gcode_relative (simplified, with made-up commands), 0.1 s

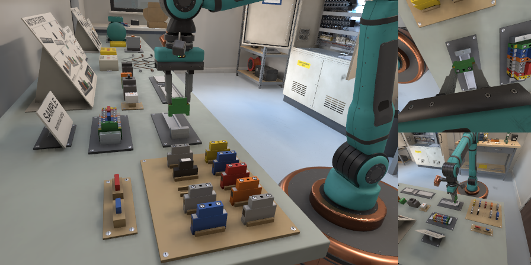R 717 -123 100, 0 0 -100, 99 -16 0, 37. Camera 973 490 312, -42 -80 -42, -90 44 5

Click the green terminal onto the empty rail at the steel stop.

G91 G1 X-0.3 Y-0.4 Z-4.1 A0.0 B0.0 C0.0 S27.1
